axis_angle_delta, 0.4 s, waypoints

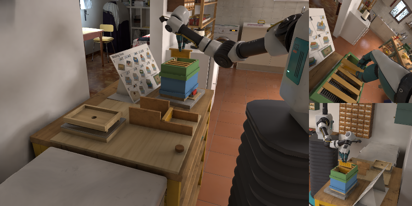R 387 -717 295, 0 -7 -100, -24 -97 7, 10, tips 14 33 124, 23 59 125, 6 59 125, -10 43 56, -22 41 51. Base. Camera 363 640 572, 11 -90 -42, -99 -13 1

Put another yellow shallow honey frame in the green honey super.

position: -1.8 -2.1 -0.8; rotation: -0.08 -0.08 -0.99 5.0; gripper: 0.0; thumb: 0.4 2.6 -1.0; index: -0.2 -1.5 -0.6; middle: 0.0 -1.1 -0.6; ring: 0.0 0.0 0.0; little: 0.1 -0.1 0.1
base: 0.0 0.0 0.0
